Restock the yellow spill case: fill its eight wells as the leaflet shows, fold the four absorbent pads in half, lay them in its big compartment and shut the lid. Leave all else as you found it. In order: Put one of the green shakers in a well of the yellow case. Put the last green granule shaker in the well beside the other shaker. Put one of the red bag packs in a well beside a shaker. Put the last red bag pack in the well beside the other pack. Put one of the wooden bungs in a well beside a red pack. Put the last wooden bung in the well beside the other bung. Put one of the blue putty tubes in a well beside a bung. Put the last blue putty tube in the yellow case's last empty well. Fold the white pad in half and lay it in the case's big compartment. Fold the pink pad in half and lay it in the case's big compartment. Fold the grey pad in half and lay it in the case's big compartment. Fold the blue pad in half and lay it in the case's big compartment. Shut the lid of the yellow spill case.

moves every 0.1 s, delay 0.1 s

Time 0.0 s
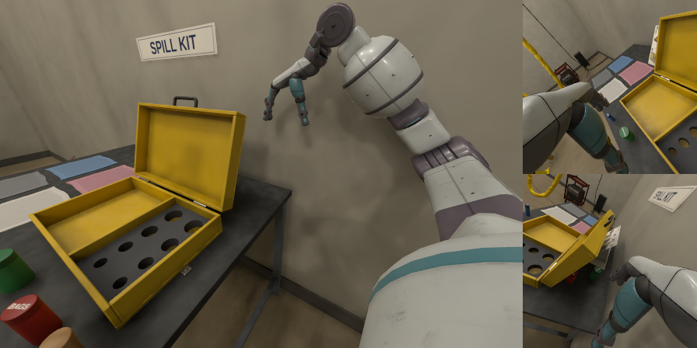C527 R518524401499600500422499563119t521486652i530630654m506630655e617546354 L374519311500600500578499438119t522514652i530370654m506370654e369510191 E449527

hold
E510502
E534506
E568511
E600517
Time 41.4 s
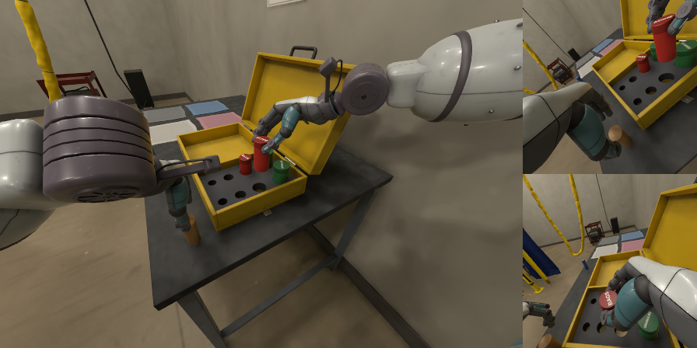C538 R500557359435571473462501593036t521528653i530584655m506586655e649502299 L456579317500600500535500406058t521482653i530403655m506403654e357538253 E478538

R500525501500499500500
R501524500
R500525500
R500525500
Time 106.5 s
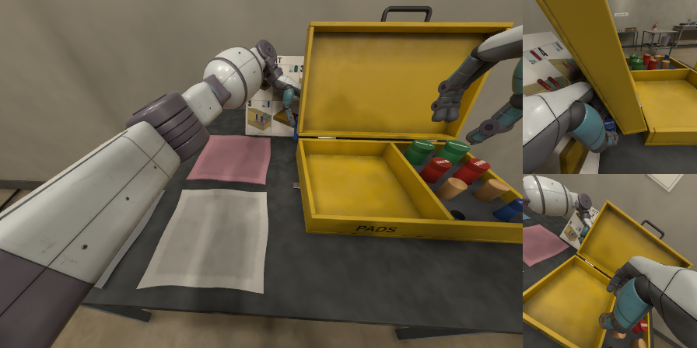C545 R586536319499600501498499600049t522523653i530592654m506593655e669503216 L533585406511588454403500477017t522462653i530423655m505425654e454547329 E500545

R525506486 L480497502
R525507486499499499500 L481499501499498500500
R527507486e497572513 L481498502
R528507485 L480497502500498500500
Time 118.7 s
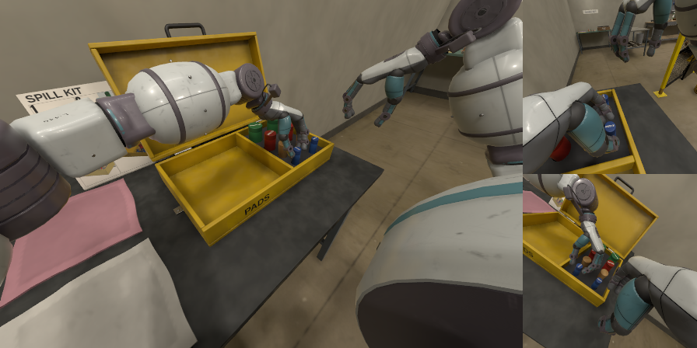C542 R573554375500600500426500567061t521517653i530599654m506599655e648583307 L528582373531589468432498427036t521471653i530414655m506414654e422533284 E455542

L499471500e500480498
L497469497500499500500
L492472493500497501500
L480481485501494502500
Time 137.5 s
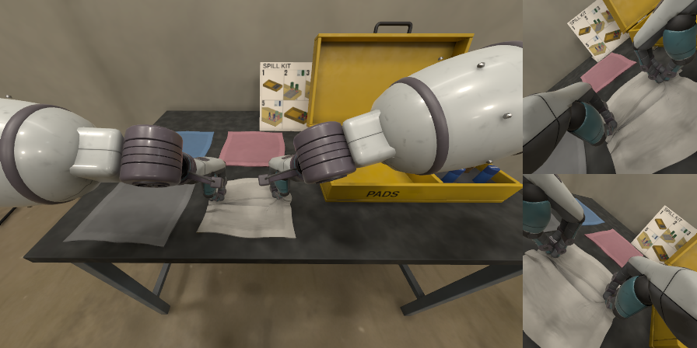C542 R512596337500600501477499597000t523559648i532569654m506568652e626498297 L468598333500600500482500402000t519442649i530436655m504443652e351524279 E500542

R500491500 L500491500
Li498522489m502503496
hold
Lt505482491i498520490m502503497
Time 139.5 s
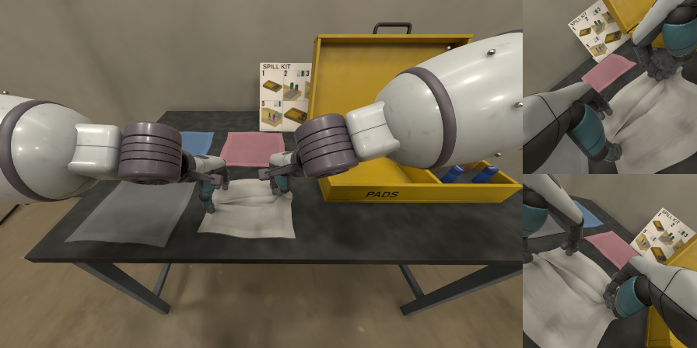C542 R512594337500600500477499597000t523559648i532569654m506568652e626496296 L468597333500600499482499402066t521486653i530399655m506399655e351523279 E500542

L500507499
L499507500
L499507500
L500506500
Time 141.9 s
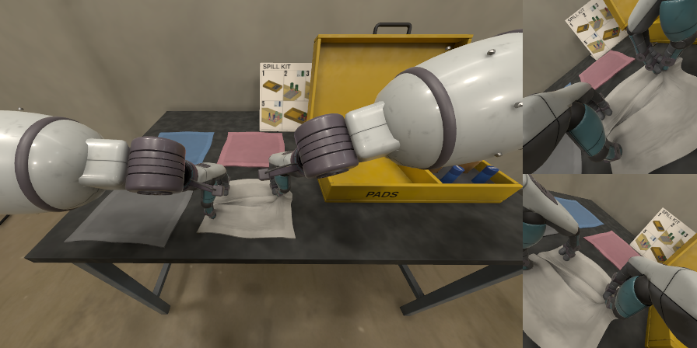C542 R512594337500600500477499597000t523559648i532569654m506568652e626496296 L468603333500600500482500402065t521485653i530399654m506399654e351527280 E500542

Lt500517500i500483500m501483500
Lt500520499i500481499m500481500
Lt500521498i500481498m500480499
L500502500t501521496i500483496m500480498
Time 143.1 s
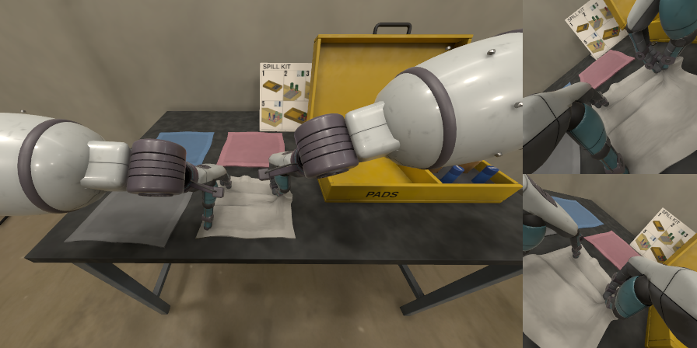C542 R512594337500600501477499597000t523559648i532569654m506568652e626496296 L468604333500600500482500402119t522517650i530368653m506359652e351528280 E500542

L500502500500500500500t500494502i501503501m500511502
Lt500494502i501503501m500511502
Lt500494502m500510502
Lt500494502m500509502
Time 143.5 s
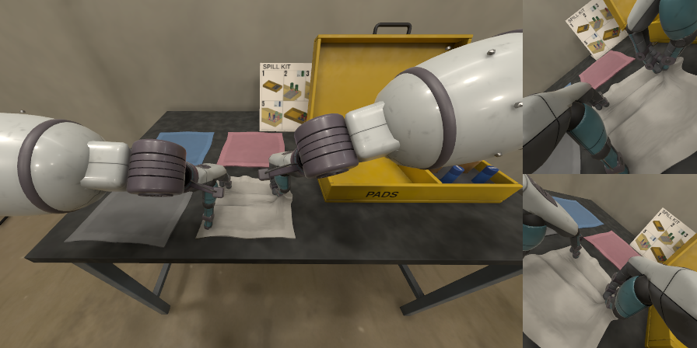C542 R512594337500600500477499597000t523559648i532569654m506568652e626496296 L468604333500600500482500402119t522516651i530370653m506366654e351528280 E500542

Lt500494502m500509502
L500502499
Lt500494502m500509501
Li500502500
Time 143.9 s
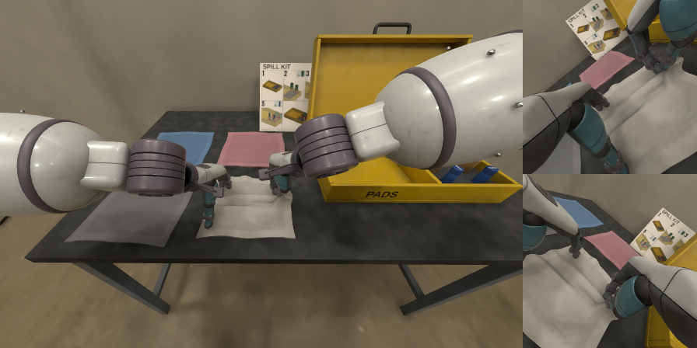C542 R512594337500600500477499597000t523559648i532569654m506568652e626496296 L468603333500600501482501402119t522514652i530371654m506369655e351528280 E500542

Li499500500m501507501
hold
L500502500i499498500
Li500499500
Lm500505501
Lt500497501m500504501
hold
Lt500498500m500503500
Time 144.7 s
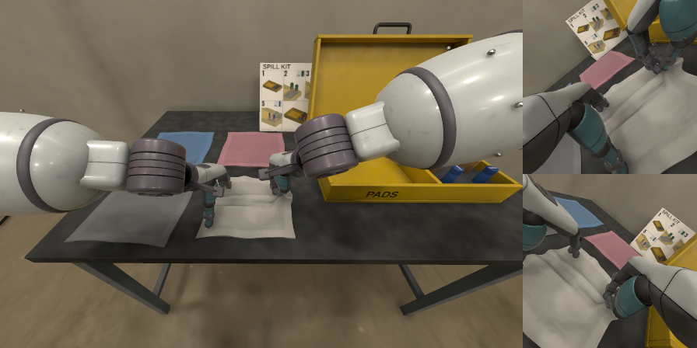C542 R512594337500600501477499597000t523559648i532569654m506568652e626496296 L468603333500600500482500402119t521512652i530370654m506372655e351528280 E500542

hold
Lt500499500m501502500
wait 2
Lt500499500m500502500
Lm500501500
hold
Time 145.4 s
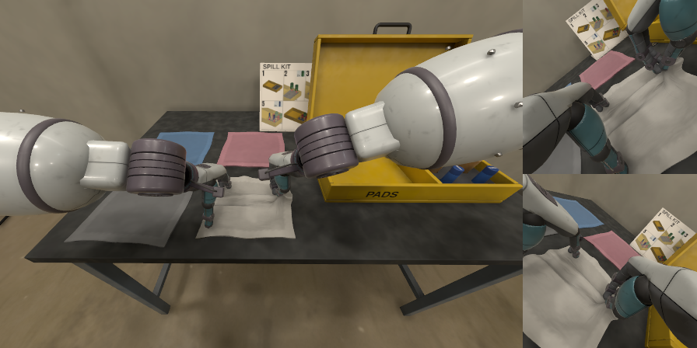C542 R512594337500600501477499597000t523559648i532569654m506568652e626496296 L468603333500600500482500402119t521513652i530370654m506371654e351528280 E500542

hold
Lm500500501
Lt500498501
hold
Lt500497500
Lt501498500m501500500
hold
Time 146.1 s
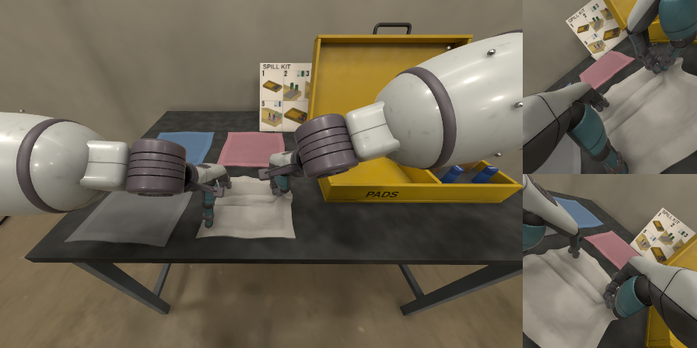C542 R512594337500600501477499597000t523559648i532569654m506568652e626496296 L468603333500600500482500402119t521512652i530370654m506371655e351528280 E500542

Lt501498500m501499500
Lt501497500
L500502500
Lm500499500
Lt500497501
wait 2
Lm500499500
hold
Lt500498500
Lt500499500
Lm500499499
hold
L500498501
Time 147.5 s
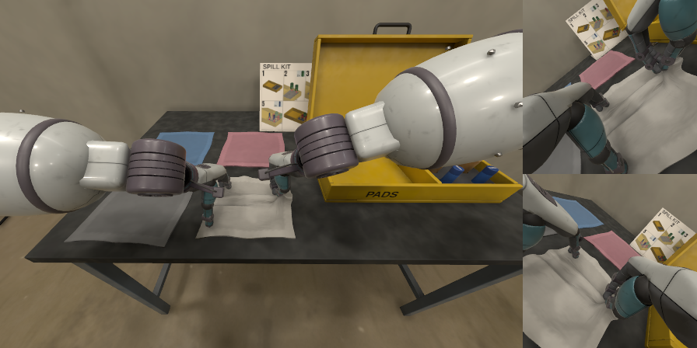C542 R512594337500600501477499597000t523559648i532569654m506568652e626496296 L468603333500600500482500402119t522510652i530370654m506370654e351528280 E500542

L500491501
L500485502
L499482502t500504500m500500501
L499486501t500505500
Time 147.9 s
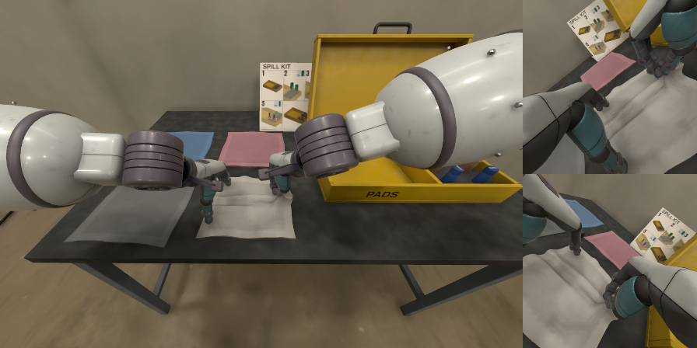C542 R512594337500600500477500597000t523559648i532569654m506568652e626496296 L468599334500600500482500402118t522509652i530370654m506369654e351526279 E500542

hold
Lt500502500
hold
hold
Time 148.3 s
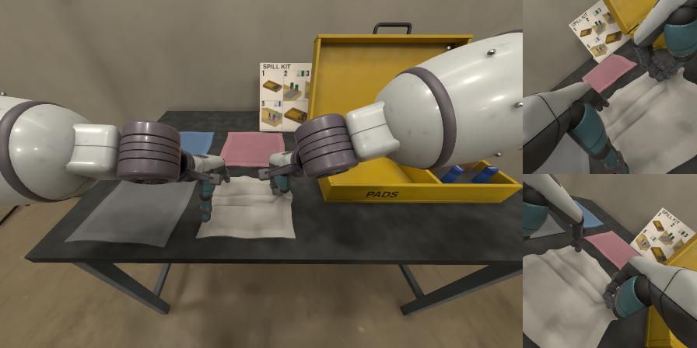C542 R512594337500600500477499597000t523559648i532569654m506568652e626496296 L467597334500600500482500402119t522514652i530370654m506369655e351525279 E500542

hold
hold
L500500499
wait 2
Lt500499500m500501500
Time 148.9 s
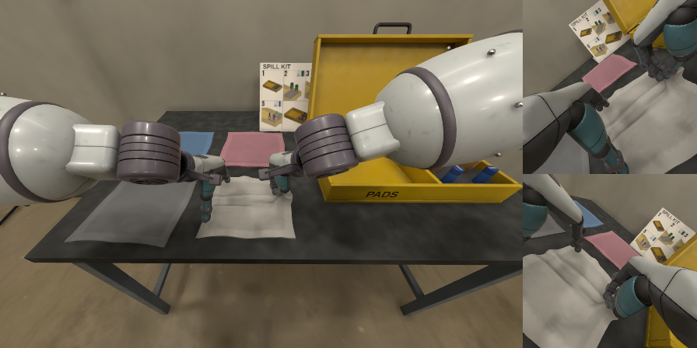C542 R512594337500600500477499597000t523559648i532569654m506568652e626496296 L467597334500600500482500402119t522514652i530370654m506369655e351525279 E500542

L500500501t500496501i500504501m500504500
L500500502t500492502i500507501m500508500
Lt500489502i500510501m500510500
Lt500488501i500510500m500511500
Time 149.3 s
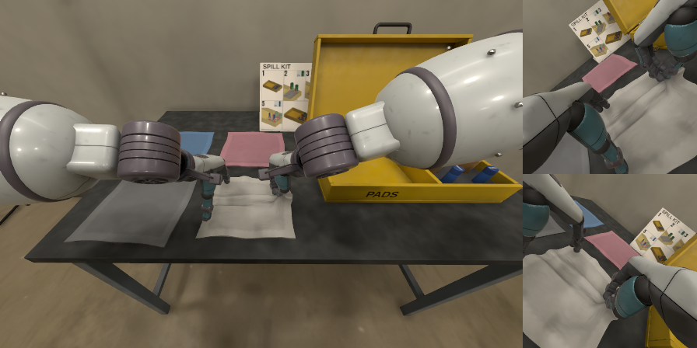C542 R512594337500600500477499597000t523559648i532569654m506568652e626496296 L467597334500600500482500402113t522509653i530376655m506375655e351525279 E500542

Li500510500m500511500
Li500510500m500511500
Lt499497498i500510500m500511500
Lt499495499i500511500m500511500
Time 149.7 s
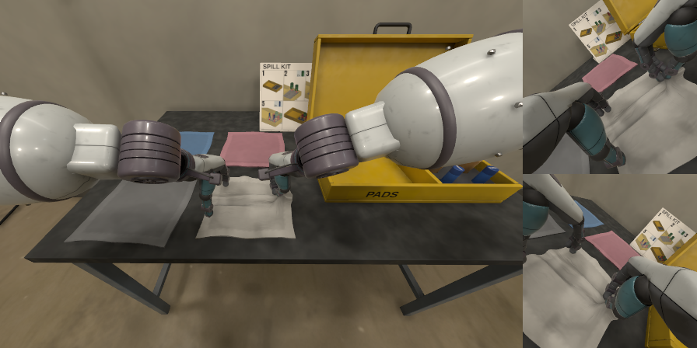C542 R512594337500600500477499597000t523559648i532569654m506568652e626496296 L467597334500600500482500402089t522498654i530389655m506389655e351525279 E500542

Lt500491500i500511500m500511500
Lt500490500i500511500m500511500
Lt500489500i500511500m500511500
Lt500490500i500511500m500511500
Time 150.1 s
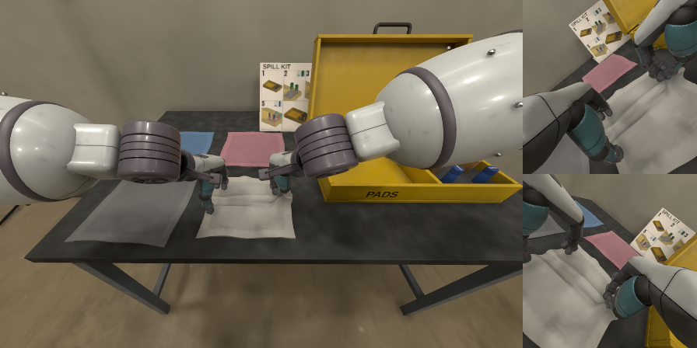C542 R512594337500600500477499597000t523559648i532569654m506568652e626496296 L467597334500600500482500402065t521489653i530403655m506402655e351525279 E500542

Lt500490500i500506500m500505500
Lt500490500i500504500m500505500
Lt500500499m500501500
Lt501494499i500507499m500505499
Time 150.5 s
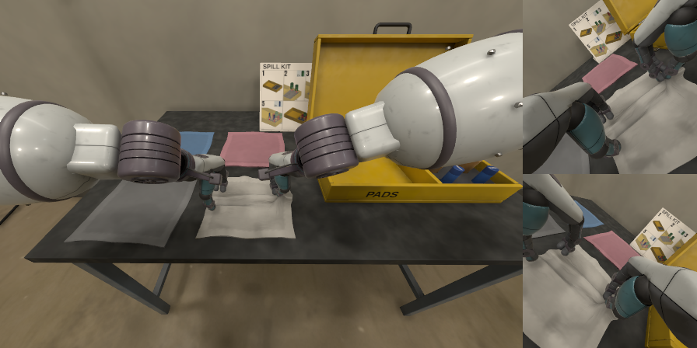C542 R512594337500600500477499597000t523559648i532569654m506568652e626496296 L467597334500600500482500402045t521477653i529411655m506411655e351525279 E500542

Lt500499500i500501500m500501500
Lt500496500
Lt500499500i500499500m500499500
Lt501489498i500506498m500503499
L500502499t500499500i500499500m499500500
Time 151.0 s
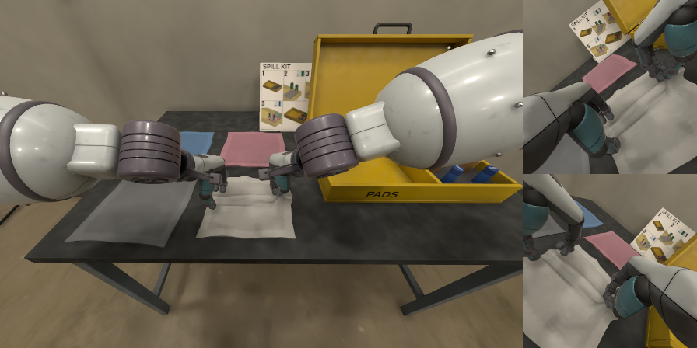C542 R512594337500600500477499597000t523559648i532569654m506568652e626496296 L467597334500600500482500402041t522474653i530413655m506413654e351525279 E500542

L500504499t500499500i500499500m499500500
L500506499t499503501i500496501m500498500
L500506500e501500501
L500506500
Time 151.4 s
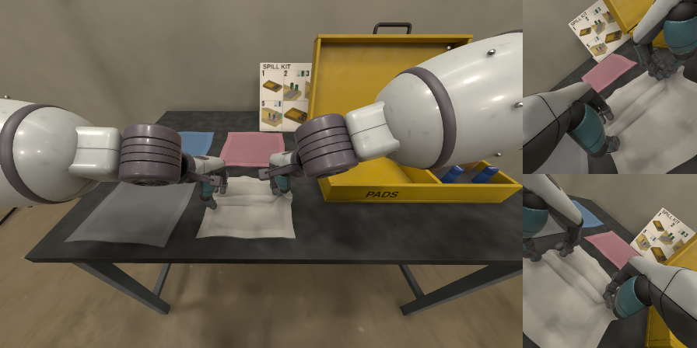C542 R512594337500600500477499597000t523559648i532569654m506568652e626496296 L467598334500600500482500402037t522471653i530414654m505413654e351526279 E500542

L500506501
L500507501
L500506501
L500506500
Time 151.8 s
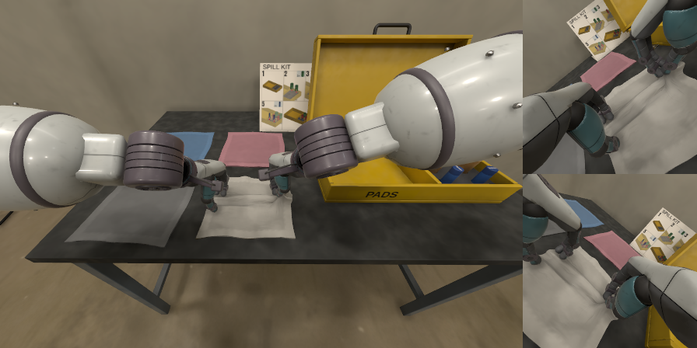C542 R512594337500600500477500597000t523559648i532569654m506568652e626496296 L467601334500600500482500402038t521472653i530413655m506412654e351527280 E500542

L500505500
L500503500
hold
hold
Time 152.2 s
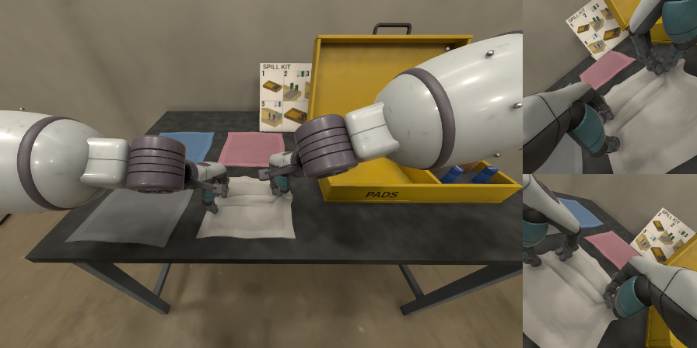C542 R512594337500600500477499597000t523559648i532569654m506568652e626496296 L467603334500600500482500402038t521472653i530413655m506412654e351528280 E500542

hold
L500501500
L500502500
Lm500500501
hold
L500502500t500499501i500499500
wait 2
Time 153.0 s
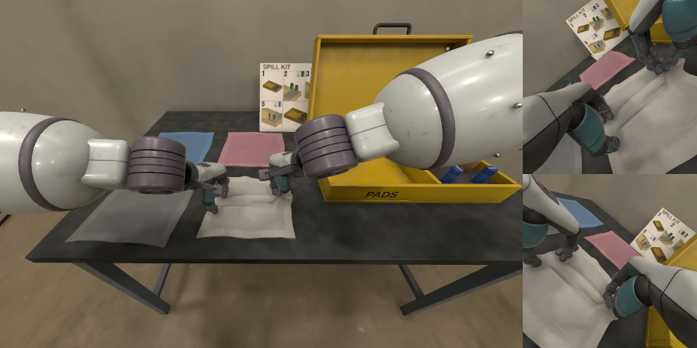C542 R512594337500600501477499597000t523559648i532569654m506568652e626496296 L468603334500600500482500402038t521472653i529413654m506413654e351528280 E500542

Li501499500
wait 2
Lt500494499i500503500m500504500
Lt500493499i500504500m500505500
Li500504500m500506500
Lt500494499i500505500m500501499
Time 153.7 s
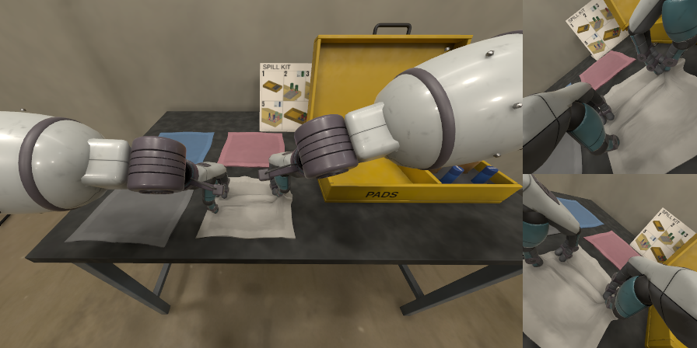C542 R512594337500600500477499597000t523559648i532569654m506568652e626496296 L468603334500600500482500402033t521468654i530415655m506414655e351528280 E500542

L500503500499500499500t500495500i500505500
Li500505500
L499502500t500496500i500505500
Lt500494500i500506500m500500501
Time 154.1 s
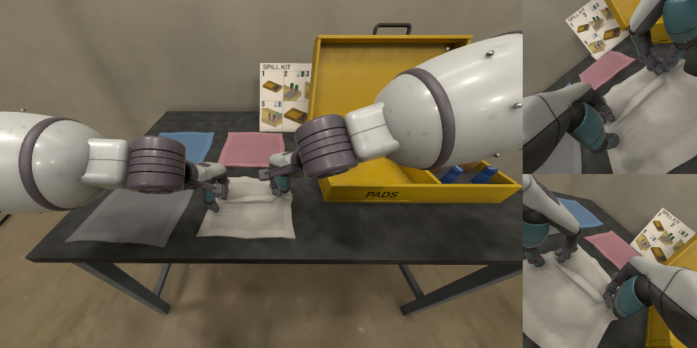C542 R512594337500600501477499597000t523559648i532569654m506568652e626496297 L468603334501600500482500402029t522466654i530419655m506414654e351528280 E500542

Lt500493499i500506499
Lt500496499i500507499
Lt500499499i500507499
hold
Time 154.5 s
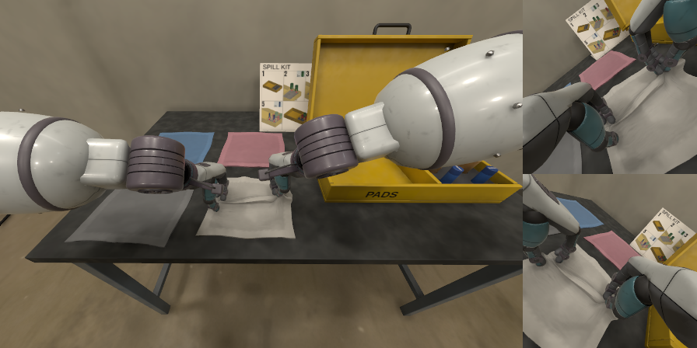C542 R512594337500600501477499597000t523559648i532569654m506568652e626496296 L467603334501600500482500402023t522463654i530425655m506414655e351528280 E500542

Li500506500m500499500
Li500506500
Li500507500
Lt500494499i499506498m500502500
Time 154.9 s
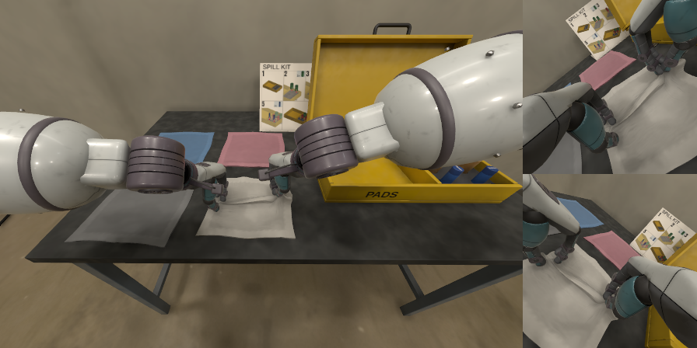C542 R512594337500600500477499597000t523559648i532569654m506568652e626496296 L467603334501600500482500402022t522464653i530428656m506415654e351528280 E500542

Lt501481494i499515494m500507498
Lt503468489i499522490m500511497
Lt503469488i499521490m500511497
L500502500
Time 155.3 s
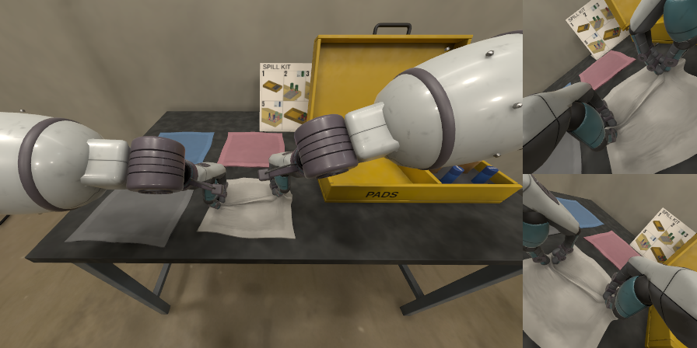C542 R512594337500600500477499597000t523559648i532569654m506568652e626496296 L467603334501600500482500402006t523454651i531433654m506423652e351528279 E500542

Lt502473488i498522490m500504498
Lt504473489i501524490m500503499
Lt504472489m500504499
Lt502472488
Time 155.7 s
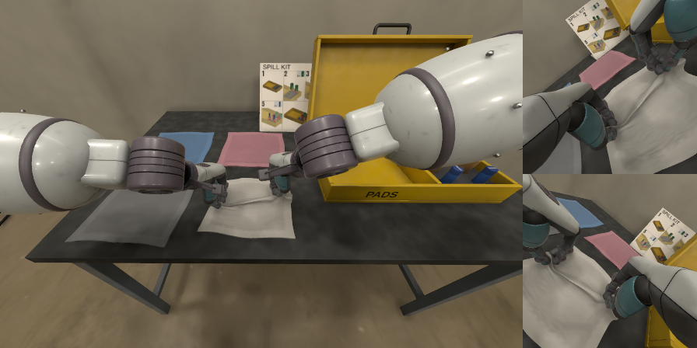C542 R512594337500600500477499597000t523559648i532569654m506568652e626496296 L468603334501600499482500402003t523453651i530433655m506427651e351528280 E500542

L499503500t503471488i499526489m500504499
hold
L499502500t504470487i500527489m501504499
Lm501504499
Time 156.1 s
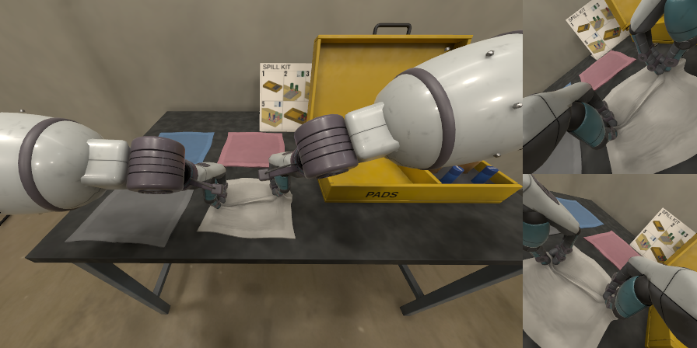C542 R512594337500600500477499597000t523559648i532569654m506568652e626496296 L467603334501600500482500402002t523454652i532434655m506430651e351529280 E500542

Lt502468486i497527488
Lt503467486m500504499
Li499527488
Lt503466486
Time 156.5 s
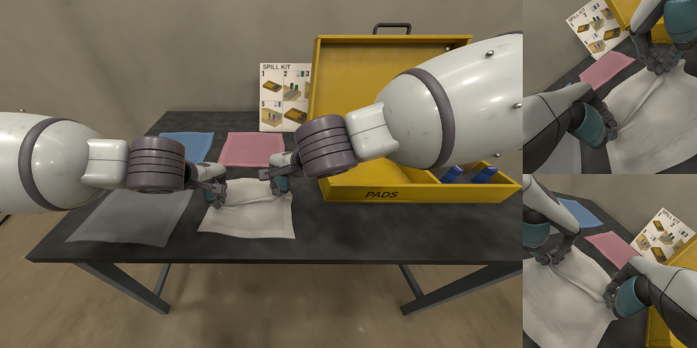C542 R512594337500600500477499597000t523559648i532569654m506568652e626496296 L468603334501600500482500402001t522455653i530434656m506431651e351528280 E500542

Li498528487m500504499
Lt503465485
hold
Lm500504498
Lt503465484
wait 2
L500502500
L500500500
L500497499
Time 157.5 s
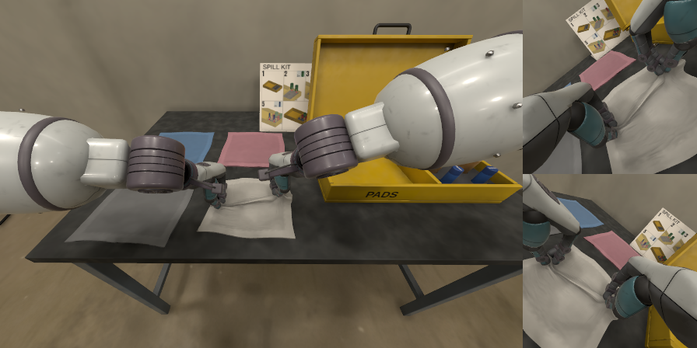C542 R512594337500600500477499597000t523559648i532569654m506568652e626496296 L468603334501600499482500402000t523454653i531434656m506433651e351528280 E500542

L500494499
L500492500
L500491500t503465485i497529487
L500491500
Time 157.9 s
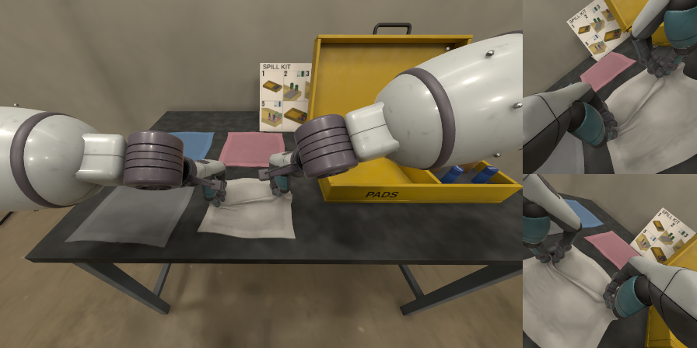C542 R512594337500600500477499597000t523559648i532569654m506568652e626496296 L468600334501600499482500402000t523454653i531434656m506433651e351527279 E500542

R500499500 L500490500
R500496500 L500488500t503464484m501504499
R500491500 L500485500
R500484500 L500481500e500488498
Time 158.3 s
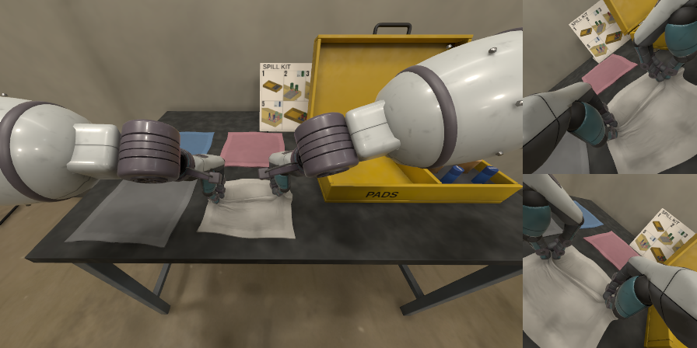C542 R512593337500600500477499597000t523559648i532569654m506568652e626496296 L468596334501600499482499402000t523454653i531435656m506434651e351526279 E500542

R500479500 L500477500t503463484
R500476500 L500475500
R500475500 L500475499
R500475500e503490490 L500475500
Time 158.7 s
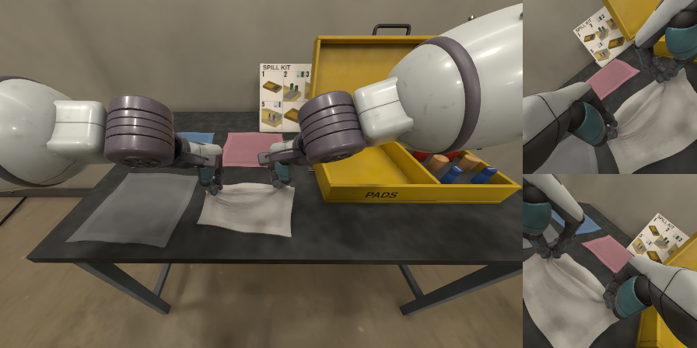C542 R512585337500600501477499597000t523559648i532569654m506568652e627491293 L468587334501600499482500402000t523454654i531434656m507434651e350522278 E500542

R500475500 L500475500m500504498e501485497
R500476500 L500476500
R500475500 L501474500
R500475500 L500476500
